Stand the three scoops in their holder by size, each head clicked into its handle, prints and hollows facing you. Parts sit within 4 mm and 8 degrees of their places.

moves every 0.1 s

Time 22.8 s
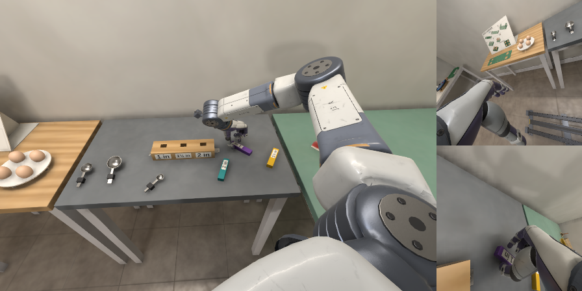C545 R515638395520597484562500579022t515521624i515573625m506543574r490540566l478539560e555550350 L349580210500600500560500420096t515512623i521394624m504394625r487393622l472396602e398585139 E463545

Rt500504500i500495500
R500502500t500504500
Rt500504500i500495500
Rt500504500i500495500
Rt499504500i500495500
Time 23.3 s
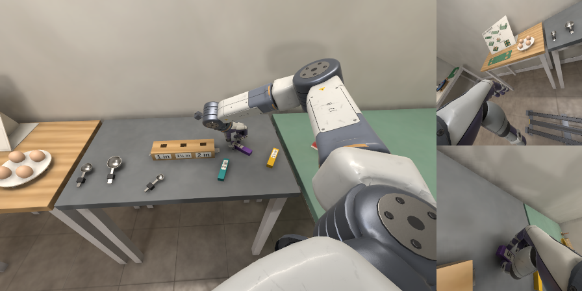C545 R515640395521596484562500579013t515526624i515566625m506543574r490540566l478539560e554551351 L349580210500600500560500420096t515512623i521394624m504394625r487393622l472396602e398585139 E463545

Rt499504500i500495500
Rt500501500i500498500
Rt501506498i501493498m500500499r500501499l501501499
Rt501512496i502488496m500500497r500500497l501500497
Rt502516495i503485495l501501497
Ri502486495m500500497r500500497
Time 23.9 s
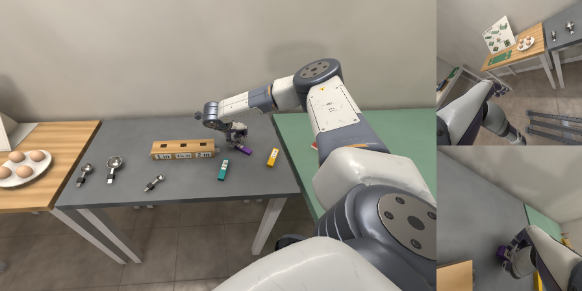C545 R515640395520596484562500579009t515529624i516562625m506543572r490540564l479539557e554551351 L349580210500600500560500420096t515512623i521394624m504394625r487393622l472396602e398585139 E463545

R499495500501501500500t501516496i502485495m500500497r500500497l501501497
R498486500502502501500m500500497
R495477499504503503500m500500497r500500497l500500498
R492472498506506505500m500500497r500501497l500500498
R487471498509509507500
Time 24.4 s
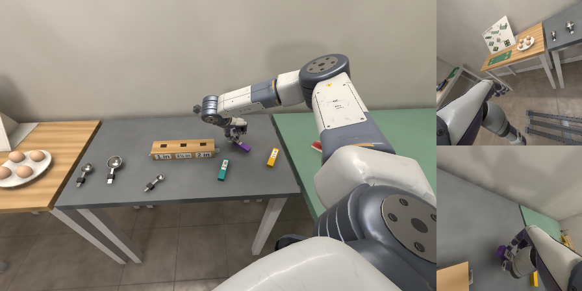C545 R514634395517598487564499577009t515529624i515562625m507544568r490540560l479540554e557548350 L349580210500600500560500420096t515512623i521394624m504394625r487393622l472396602e398585139 E463545

R483474497511511508500m500500497r500501497l500501498
R479477497512511509500
R476480497511511509500e492492501
R474481497511511509500m500501498r500501499l500501499e487492502
R473484497512511509500
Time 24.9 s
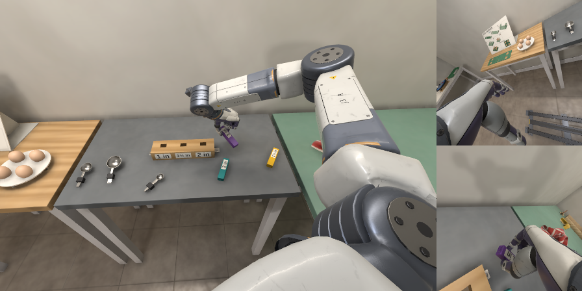C545 R501620394500600507580496560009t515529624i515562625m507544564r490541557l478541552e554543350 L349580210500600500560500420096t515512623i521394624m504394625r487393622l472396602e398585139 E463545

R472486497512511509500
R472488496511512509500t502516495r499501499
R471490497511512509500
R471491497511511509500
R470492496512511509500
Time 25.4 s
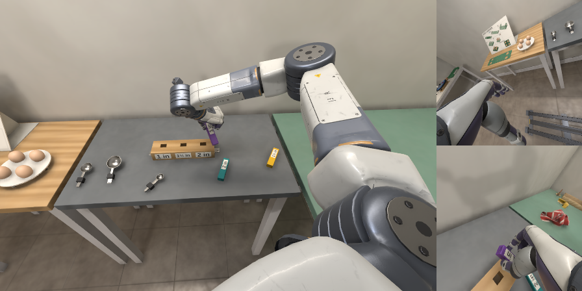C545 R486613394487595529591499542010t516529624i515562625m507545563r489542556l478542551e545543352 L349580210500600500560500420096t515512623i521394624m504394625r487393622l472396602e398585139 E463545

R470493496512511509500
R469495496512511509500
R468496496512511509500
R468497496511511509500
R468497496512511510500
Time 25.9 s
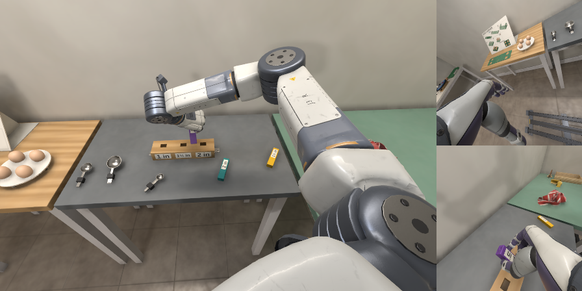C545 R469610392481583552597507523010t516529624i515563625m507545563r489542556l478542551e530545352 L349580210500600500560500420096t515512623i521394624m504394625r487393622l472396602e398585139 E463545

R469498497512511509500
R468500497512511509500
R469501497511510509500
R472503496510510508500
R476504497509509507500
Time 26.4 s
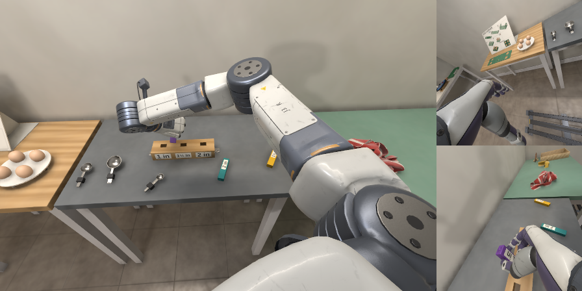C545 R454610392481567571598520507010t516529624i515563625m507545563r489542556l478542551e513550349 L349580210500600500560500420096t515512623i521394624m504394625r487393622l472396602e398585139 E463545

R479505498508507506500
R484506499507505505500
R490507498505504504500
R495506499503503503500
hold
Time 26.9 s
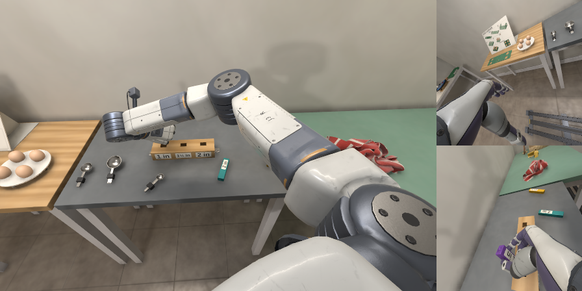C545 R446613391484558580596527500010t516529624i515563625m507545563r489542556l478542551e504555345 L349580210500600500560500420096t515512623i521394624m504394625r487393622l472396602e398585139 E463545

hold
R500500500
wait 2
R499501500498500500500
R499502499497500499500
R499503499
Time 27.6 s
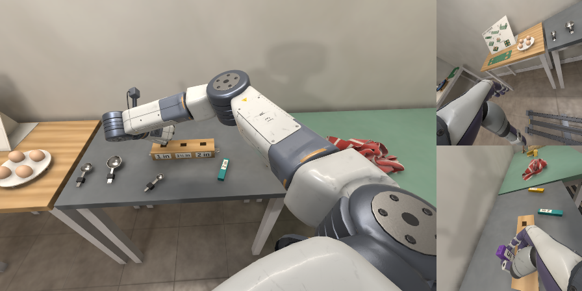C545 R446613391484559579596528499010t516529624i515563625m507545563r489542556l478542551e504555345 L349580210500600500560500420096t515512623i521394624m504394625r487393622l472396602e398585139 E463545

R499504500499500500500
R500504500
R500505500501500499500
R500503499505500496500
R499501498509500492500
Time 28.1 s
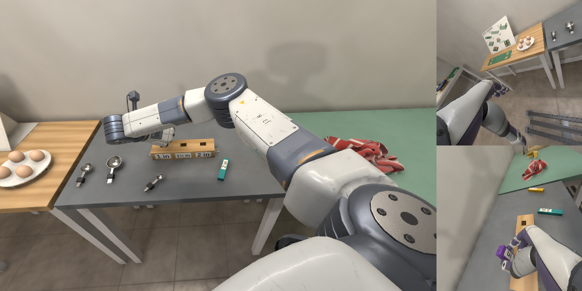C545 R446615391485559579597526499010t516529624i515563625m507545563r489542556l478542551e502556344 L349580210500600500560500420096t515512623i521394624m504394625r487393622l472396602e398585139 E463545

R497500496510500492500
R496502495510500493500
R497502495509500494500
R497502495508500495500
R497502495507500496500
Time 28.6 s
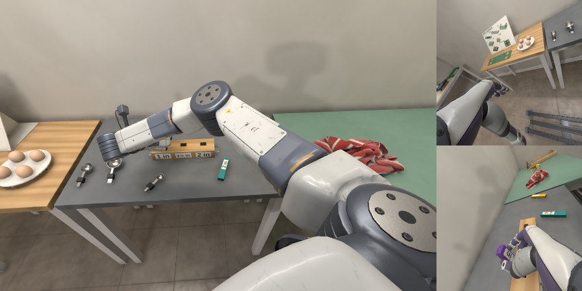C545 R444615389491546588599513503010t516529624i515563625m507545563r489542556l478542551e495559340 L349580210500600500560500420096t515512623i521394624m504394625r487393622l472396602e398585139 E463545

R497503494507500495500
R496503494507500495500
R496503495506500496500
R497503495506500497500
R497503495505500497500
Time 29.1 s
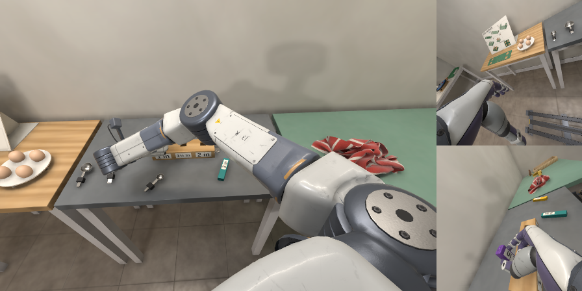C545 R443616387494537593600505504010t516529624i515563625m507545563r489542556l478542551e490563336 L349580210500600500560500420096t515512623i521394624m504394625r487393622l472396602e398585139 E463545

R497504495505500497500
R497504496504500497500
R498505497503500498500
R498505498503500498500t500515496r500501500
R499506498
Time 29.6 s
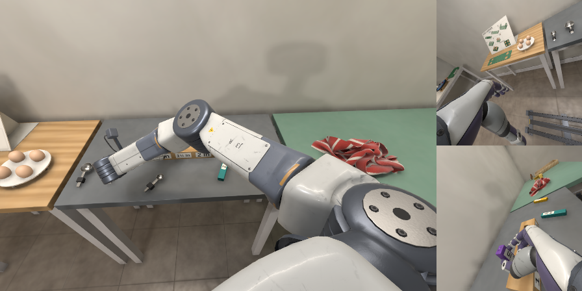C545 R442619385496529596600500504010t516529624i515563625m507545563r489543556l478542551e486567333 L349580210500600500560500420096t515512623i521394624m504394625r487393622l472396602e398585139 E463545

R499506499
R500506500
R500506500
R500505500
R500505500
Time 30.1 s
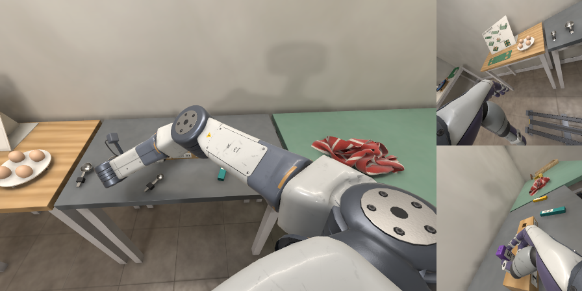C545 R441622384496529596600500504010t515529624i515562625m507545563r490543556l478542551e485569332 L349580210500600500560500420096t515512623i521394624m504394625r487393622l472396602e398585139 E463545

hold
R500502500
hold
hold
R500501500t501512497i502488497
R500501499t500505499i500495499
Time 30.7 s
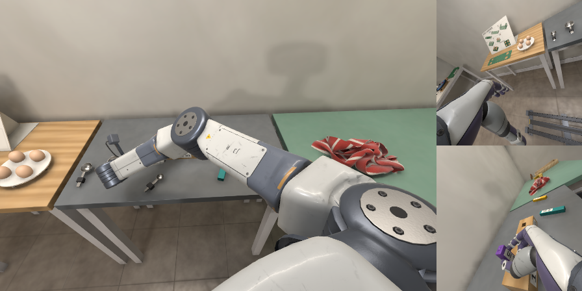C545 R441622384496529596600500504010t516529624i515563625m507545563r490543556l478542551e485570331 L349580210500600500560500420096t515512623i521394624m504394625r487393622l472396602e398585140 E463545

R500500498t500499500i500501500
R500499496t500497500i500503500
R501497491t500495500i500504500
R502494486t500485500i500516500m500499504r500500503l500500502
R509491482497501501500t500488500i500514500m500500506r500498506l501498505e504483508
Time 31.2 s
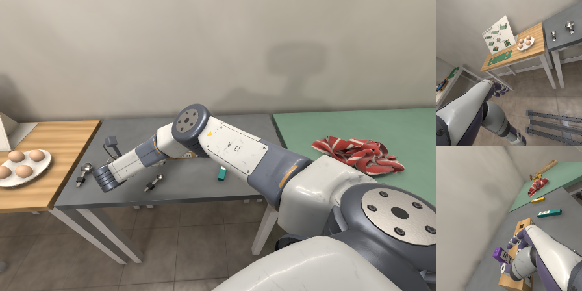C545 R442621381496529596600500504020t515522624i515570626m507544564r490543557l478542552e486568332 L349580210500600500560500420096t515512623i521394624m504394625r487393622l472396602e398585139 E463545

R518491482493502502500m500500506r500499504l500499503e509471513
R529492486488503502500i500502500m500500506r500498505l501498505e520471520
R538495491484504503500m500499505r500499504e533473525
R543496496482505504500r500498503e539471525
R545497499481505504500r500500502l500500502e539468521 Le500499500
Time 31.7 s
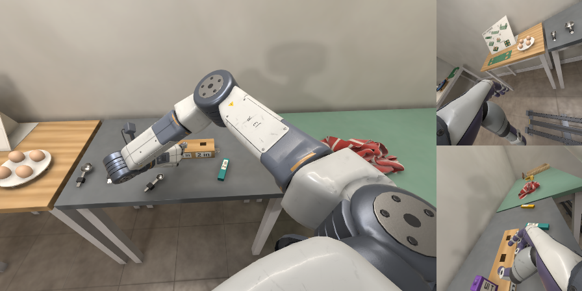C545 R457619374498549587600505499032t515514624i515579626m507543573r490540564l479539558e498554342 L349580210500600500560500420096t515512623i521394624m504394625r487393622l472396602e398585139 E463545

R545498501481505504500m500500501r500500502e540470518
R544499502482505504500e545476516
R545500503481505504500e551486515
R546501504481505504500e554489512
R545502505481505504500e556494509
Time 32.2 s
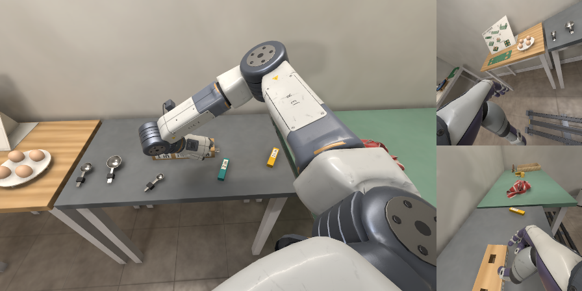C545 R483619374500577564599511487032t515514624i515579626m507543574r490540566l478539560e523542350 L349580210500600500560500420096t515512623i521394624m504394625r487393622l472396602e398585139 E463545

R544501506482505503500e554495505
R544502506482505503500
R544503506482504504500
R544502507482504504500
R544503508482505503500
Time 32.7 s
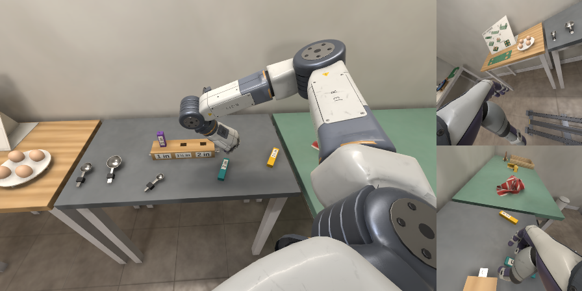C545 R504621376499592539597511477032t515514624i515579626m507543574r490540566l478539560e551541351 L349580210500600500560500420096t515512623i521394624m504394625r487393622l472396602e398585139 E463545

R544504508482505503500
R544504508482505504500
R545504509482504504500
R545505509482504504500
R544506509482504504500
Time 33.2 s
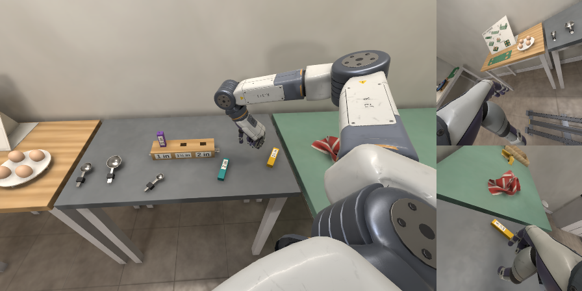C545 R529624379493600505593508465032t515514624i515579626m507543574r490540566l478539560e570544346 L349580210500600500560500420096t515512623i521394624m504394625r487393622l472396602e398585139 E463545

R544506509482505503500
R543507509482505503500
R540508508483504503500
R535507507486503503500
R529507506488503502500
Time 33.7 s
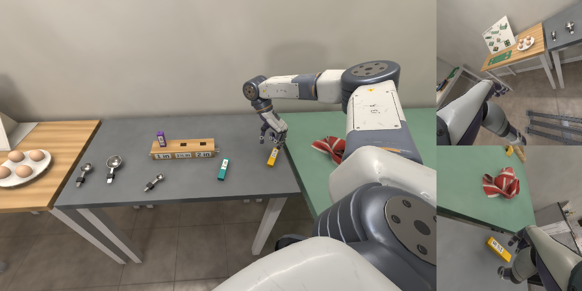C545 R549627382486596476590503457032t515514624i515579626m507543574r490540566l478539560e576548343 L349580210500600500560500420096t515512623i521394624m504394625r487393622l472396602e398585139 E463545

R523507505491502502500
R517508504493501501500
R509505503496501500500
hold
R500500500500500500500
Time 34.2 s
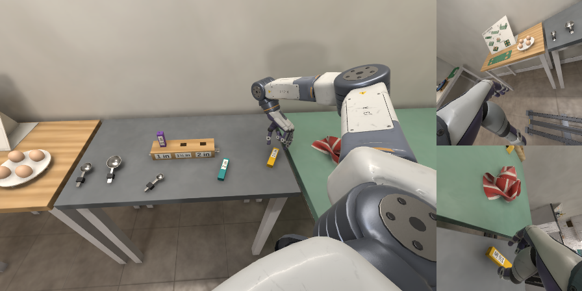C545 R555629383484593468589500454032t515514624i515579626m507543574r490540566l478539560e575551344 L349580210500600500560500420096t515512623i521394624m504394625r487393622l472396602e398585139 E463545

hold
hold
R500509500t500505500i500495500
R500518500
R500520500t500505500i500494500
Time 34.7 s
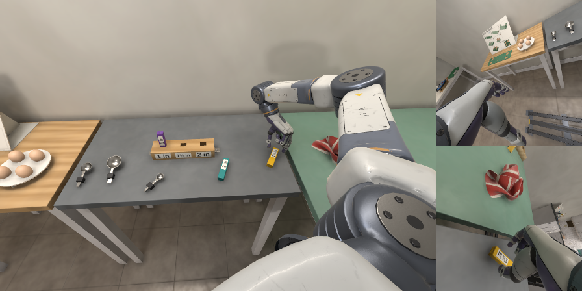C545 R555634383484593468589500455026t516518624i515575626m507543574r490540566l478539560e574552344 L349580210500600500560500420096t515512623i521394624m504394625r487393622l472396602e398585139 E463545

R500517500t500504500i500493500
R500514501t500504500i500493500
R500510500t499504500i500493500
R500505500t499504500i500493500
R500502500t499504500i500493500
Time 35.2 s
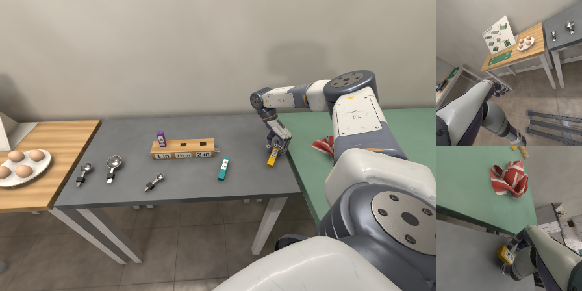C545 R555639383484593468589500455016t515523624i515565626m507543574r490540566l478539560e572555345 L349580210500600500560500420096t515512623i521394624m504394625r487393622l472396602e398585139 E463545

Rt500504500i500493500
Rt500505500i501493500
Rt500501500i500496499
Rt501507498i502492497m500500499r500500499l501500499
Rt501513497i502486495m500500497r500500497l501500497
